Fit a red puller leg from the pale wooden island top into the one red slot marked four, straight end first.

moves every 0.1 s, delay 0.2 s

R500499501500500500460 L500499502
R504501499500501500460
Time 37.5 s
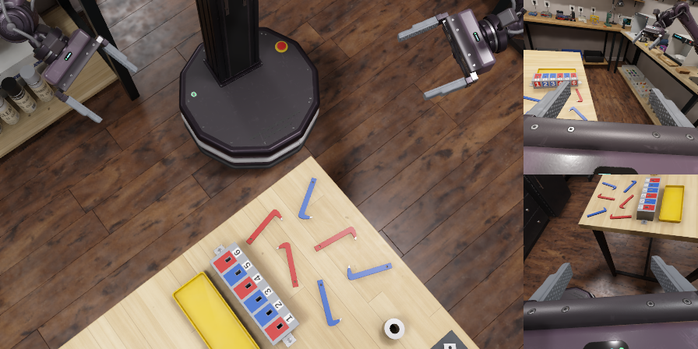C573 R430750369570561462447509416110e381741462 L568729373407521469467492594110e618721477

R509503495500502500460e499495501
R519507487500503501500e497490499
R530512479500505501460e495496489 L500500501
R537515473499507501460e494504478
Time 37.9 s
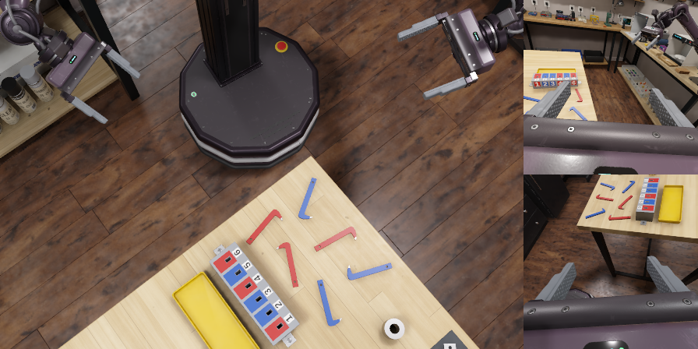C573 R434752366568562461444509417084e381739462 L567729374407521469467491594110e618721477

R540516471499508502470e492503469
R540517471499508502500e491495463
R539517472500508501500e491488459
R539518472500508501500e493486453
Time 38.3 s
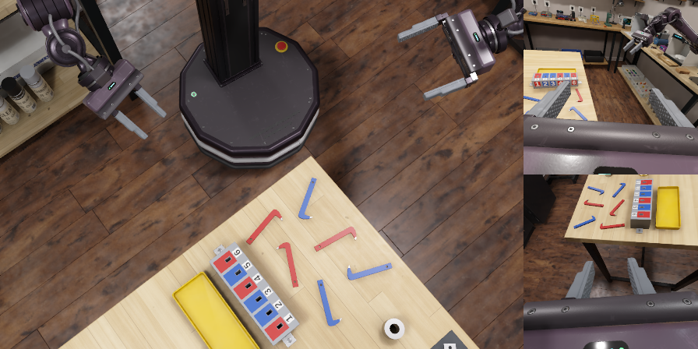C573 R451760353562563454436508424040e377739449 L568730373407521469467491594110e618721477

R540519472499509502500e498485444
R540519471499509502500e502483440
R539519472500509502500e509481435
R538520472500510502500
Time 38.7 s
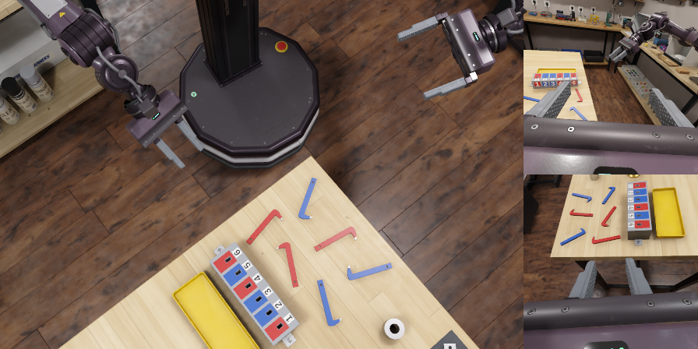C573 R469769340554565447426506433040e376732426 L567729373407521469467491594110e618721477

R538521472500510502500
R538522473500511502500
R538523473500511502500
R537523473501511502500
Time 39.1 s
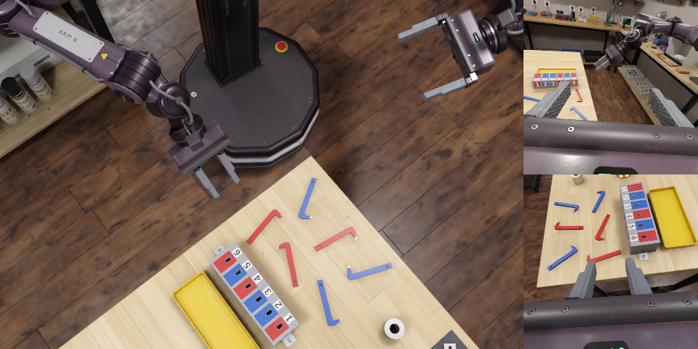C573 R484777328545567441418505443040e382725404 L567729373407521469467491594110e618721477

R536524474501512502500e557485446
R535527474501513503500e564491451 L500499502
R534527474501513503500e566500459
R531528478501513502500e564505469
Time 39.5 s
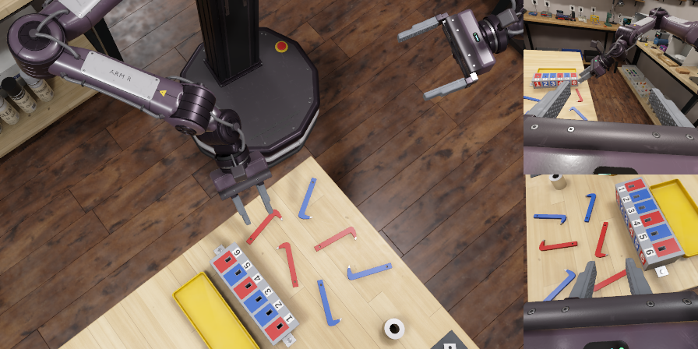C573 R500789316532569435409503458040e402717379 L568729373407521469467491594110e618721477

R526526481501513502500
R519520487501511502500
R512513493501507501500
R505506497500504500500
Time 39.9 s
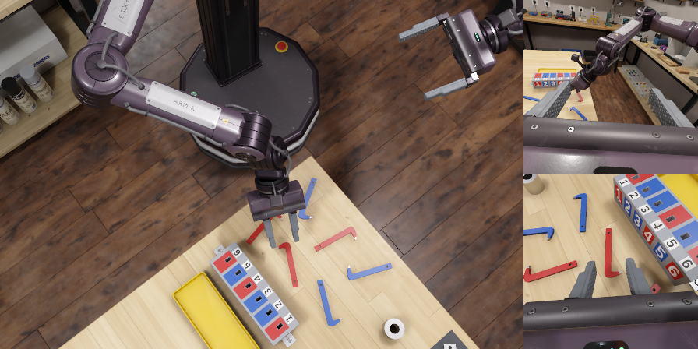C573 R513801306516572433403500477040e429719365 L568729373407521469467491594110e618721477

hold
hold
R499499500
hold
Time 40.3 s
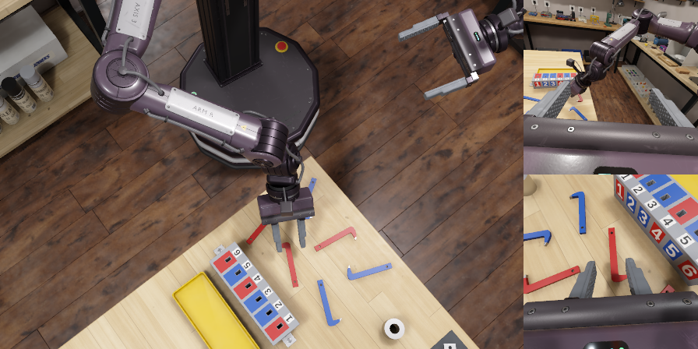C573 R515804304512572432402500482040e437721363 L568729374407521469467492594110e618721478

R500501499
R500503496
R499506493
R499508491
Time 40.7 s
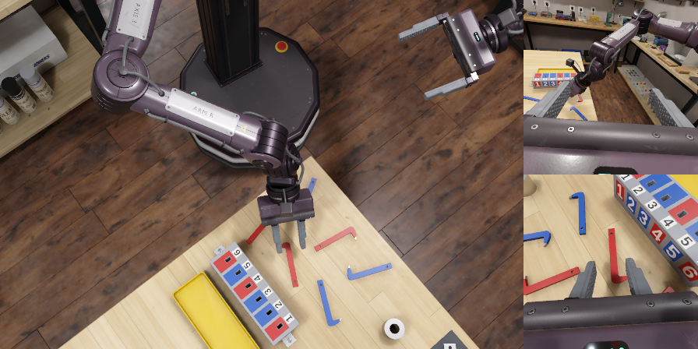C573 R515805303512572432402500482040e438722363 L568729373407521469467491594110e618721478

R500510491
R500511494500500500490
R499508498
R499504499
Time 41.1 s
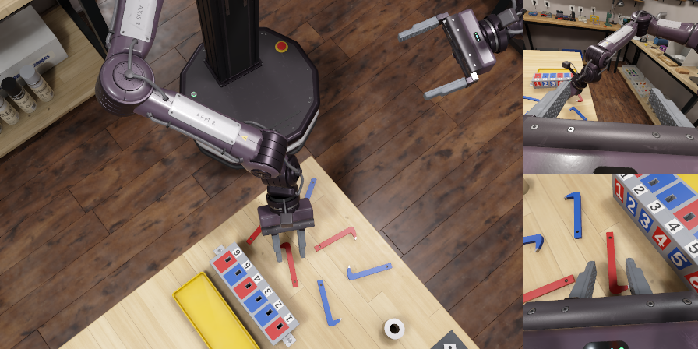C573 R515809299512572432402500482040e440724363 L568729373407521469467491594110e618721478

R499502501
hold
hold
R500499501500500500470
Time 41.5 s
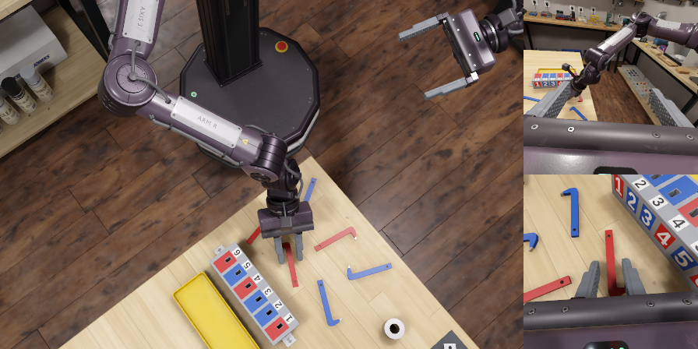C573 R515811299512572432402500482030e440724363 L568729373407521469467491594110e618721478

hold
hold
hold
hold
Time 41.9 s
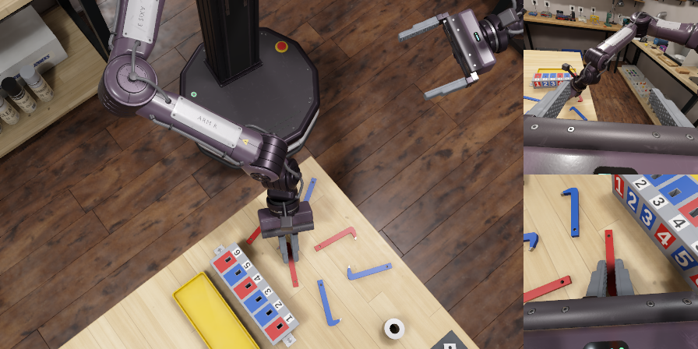C573 R515811299512572432402500482011e440724363 L568729373407521469467491594110e618721478

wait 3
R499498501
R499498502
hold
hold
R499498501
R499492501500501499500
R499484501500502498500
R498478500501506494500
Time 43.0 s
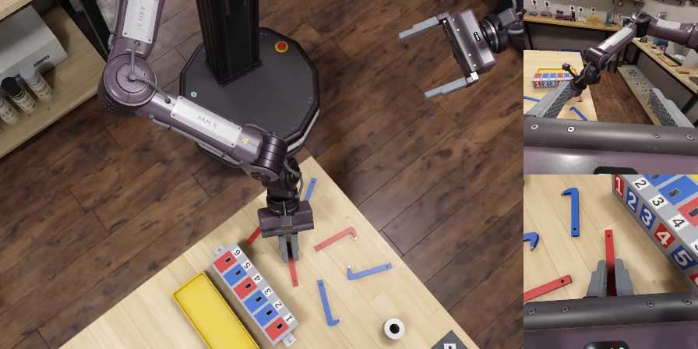C573 R515810299512572432402500482011e439724363 L568729373407521469467491594110e618721478

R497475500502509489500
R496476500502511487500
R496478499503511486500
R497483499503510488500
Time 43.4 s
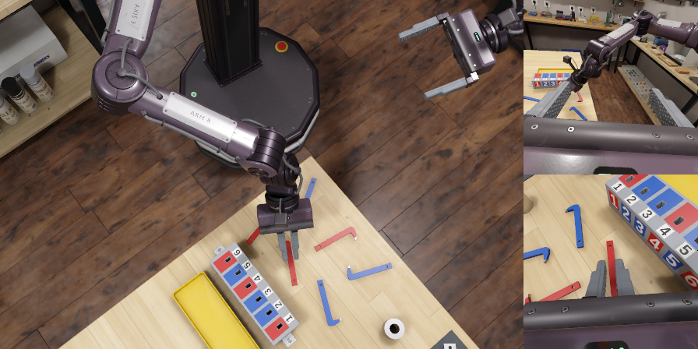C573 R514801299514572432401512493001e434722364 L568729373407521469467491594110e618721478

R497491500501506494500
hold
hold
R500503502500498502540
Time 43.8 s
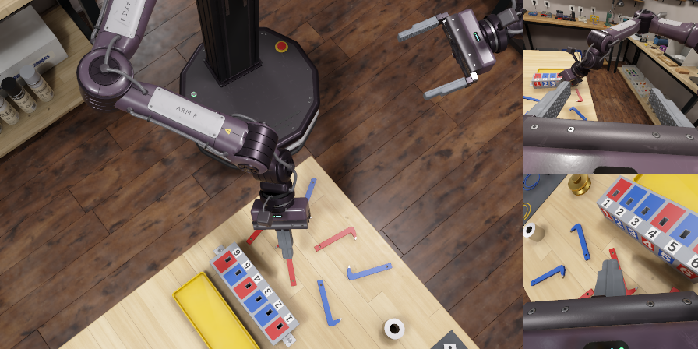C573 R513795298516572432404526505000e431722364 L568729373407521469467491594110e618721478

R500507502499496505500
R501510502498495507500
R501512503498493509500
R501514503498492510500
